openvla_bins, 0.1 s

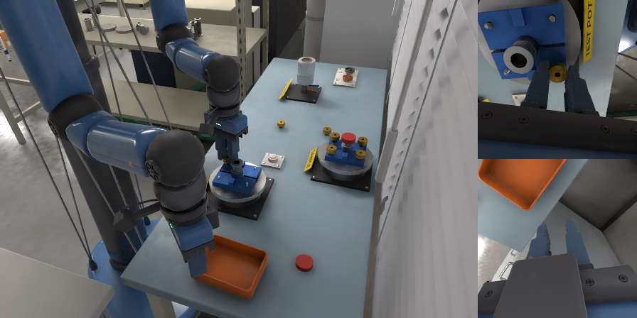R -75 174 608, 3 79 62, 44 54 -72, 24. L -28 -8 900, 3 79 62, -81 -35 48, 24. Base. Camera 643, -4 -78 -62

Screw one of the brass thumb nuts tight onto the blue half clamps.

128 128 128 128 128 128 66 128 128 128 130 160 152 0 128 128 128
